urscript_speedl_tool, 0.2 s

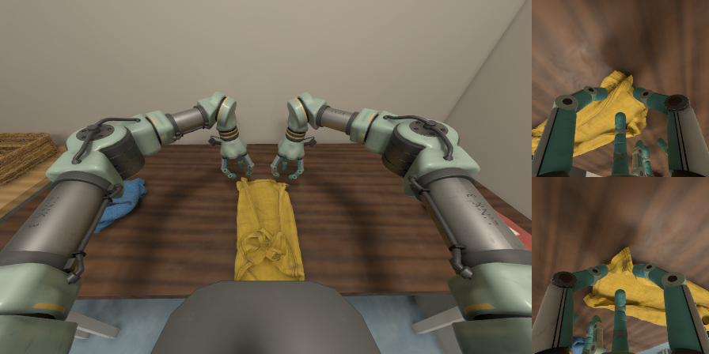R 69 415 515, -14 99 5, -4 5 -100, 42, tips 0 -29 147, 25 14 147, -25 14 147. L -94 415 520, 13 99 5, -4 -5 100, 42, tips 0 29 147, 25 -15 147, -25 -14 147. Base. Head 0 40. Camera 1293, 0 65 76, 100 0 0

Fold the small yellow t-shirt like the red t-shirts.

speedl(in_tool([-0.002, -0.001, 0.009, 0.00, 0.00, 0.00]), a=5) # right
rq_move(180) # right
set_thumb([0.000, 0.000, 0.000]) # right
set_index([0.000, 0.000, 0.000]) # right
set_middle([0.000, 0.000, 0.000]) # right
speedl(in_tool([0.002, 0.001, 0.008, 0.00, 0.00, 0.00]), a=5) # left
rq_move(180) # left
set_thumb([0.000, 0.000, 0.000]) # left
set_index([0.000, 0.000, 0.000]) # left
set_middle([0.000, 0.000, 0.000]) # left
set_base([0.000, 0.000, 0.00])
set_head([0.00, 0.00])
